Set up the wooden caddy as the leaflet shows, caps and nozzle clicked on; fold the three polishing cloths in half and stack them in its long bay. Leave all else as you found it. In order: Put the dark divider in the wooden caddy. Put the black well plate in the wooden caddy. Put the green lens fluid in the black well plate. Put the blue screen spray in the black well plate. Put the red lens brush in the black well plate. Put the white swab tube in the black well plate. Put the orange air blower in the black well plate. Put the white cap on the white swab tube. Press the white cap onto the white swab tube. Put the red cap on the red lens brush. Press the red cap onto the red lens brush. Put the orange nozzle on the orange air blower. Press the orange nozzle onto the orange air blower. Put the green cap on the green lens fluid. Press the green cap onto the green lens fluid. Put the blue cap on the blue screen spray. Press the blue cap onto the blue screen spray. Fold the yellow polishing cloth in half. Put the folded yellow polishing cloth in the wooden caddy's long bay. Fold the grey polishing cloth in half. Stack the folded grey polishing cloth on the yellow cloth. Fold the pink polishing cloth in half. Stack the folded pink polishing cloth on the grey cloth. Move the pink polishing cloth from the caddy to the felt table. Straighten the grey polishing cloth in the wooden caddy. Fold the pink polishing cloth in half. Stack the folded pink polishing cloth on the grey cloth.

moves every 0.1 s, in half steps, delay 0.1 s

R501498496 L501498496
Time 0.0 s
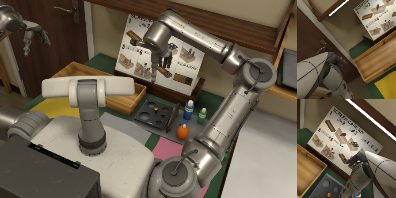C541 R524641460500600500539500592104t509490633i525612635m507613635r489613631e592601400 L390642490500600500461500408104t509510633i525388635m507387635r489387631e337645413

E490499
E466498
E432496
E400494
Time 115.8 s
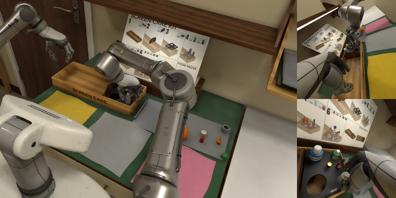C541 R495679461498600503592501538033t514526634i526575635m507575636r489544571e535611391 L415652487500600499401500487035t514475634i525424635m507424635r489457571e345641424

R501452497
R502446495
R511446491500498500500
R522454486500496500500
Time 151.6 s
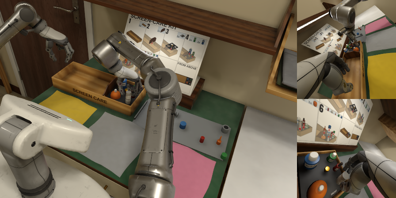C541 R494674463499600493598502520030t515527634i526573636m507573635r489544571e524613394 L415652487500600499401500487035t514475634i525424635m507424635r489457571e345641424

Rt501506500i500494500m500495500
Ri500494500m500495500
Rt501504500i500494500m500495500
Rt500500499i499498500m500495500
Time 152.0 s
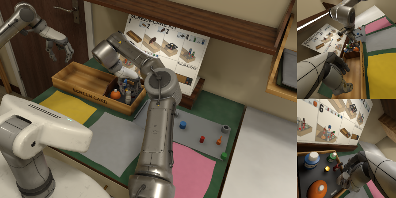C541 R494674463499600493598502520019t515532635i526567636m507567635r489544571e524613394 L415652487500600499401500487035t514475634i525424635m507424635r489457571e345641424

Ri499499499m500495500
Rt501504499i499496499m500499499
Rt501510499i500494499m500499499r500500499
Rt501512498i499493499m500498499r500500497
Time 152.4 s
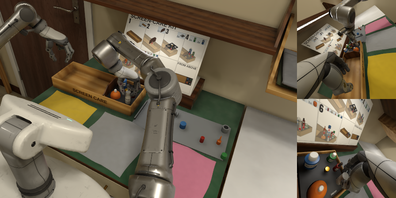C541 R494674463499600493598502520018t515531634i526565636m507564635r489544571e524613394 L415652487500600499401500487035t514475634i525424635m507424635r489457571e345641424

Rt501511498m500497499
Rt501509497r500500497
Rt501509497i499493497r500500497
Rt501509497r500500497
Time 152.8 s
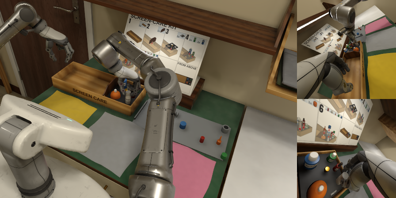C541 R494674463499600493598502520016t516532634i526565637m507565635r489544568e524613394 L415652487500600499401500487035t514475634i525424635m507424635r489457571e345641424

Rt501509498r500500497
hold
R500498496502500499500t501510498r500501497
R501496493504500500500
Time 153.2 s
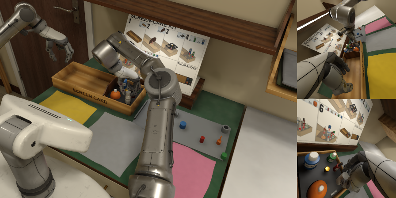C541 R494674463499600493598502520016t515532634i526565636m507564635r489544564e524613394 L415652487500600499401500487035t514475634i525424635m507424635r489457571e345641424

R500494491504500500500
R502492490506500499500t501510498r500501499
R500492491506500499500
R500494491506500499500t501510498r500501499
